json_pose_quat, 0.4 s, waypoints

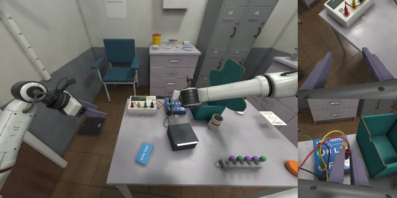R 573 -356 140, 63 -42 -65, -58 -81 -3, 12. L 576 120 163, 34 -48 -81, -82 -57 0, 70. Base. Camera 152 -22 559, 74 -20 -65, -26 -96 0
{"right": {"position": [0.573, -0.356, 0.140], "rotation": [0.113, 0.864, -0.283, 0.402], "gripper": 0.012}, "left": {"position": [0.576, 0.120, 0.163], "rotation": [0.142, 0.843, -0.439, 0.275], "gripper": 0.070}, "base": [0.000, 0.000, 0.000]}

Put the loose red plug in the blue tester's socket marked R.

{"right": {"position": [0.581, -0.370, 0.095], "rotation": [0.135, 0.850, -0.269, 0.433], "gripper": 0.000}}
